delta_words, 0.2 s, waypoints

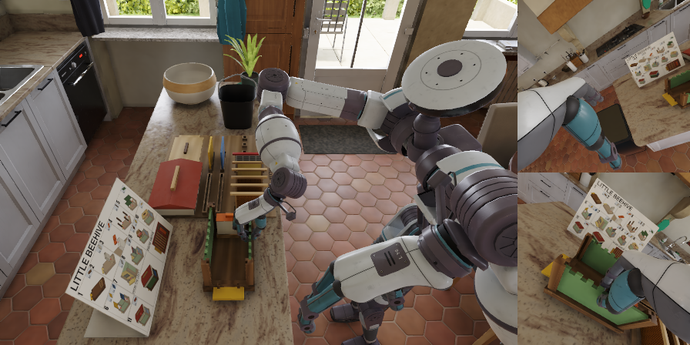R -17 902 702, -2 100 1, -100 -2 -4, 3, tips 22 44 153, 30 68 155, 6 67 155. L 153 494 248, 0 100 0, 99 0 14, 119, tips 21 14 152, 30 -130 154, 6 -130 154. Base. Camera 1986, 1 66 75, 100 -2 0

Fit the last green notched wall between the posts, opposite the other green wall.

R down 2 close 3t501515495i500492497m500494497 L right 0 B500500500
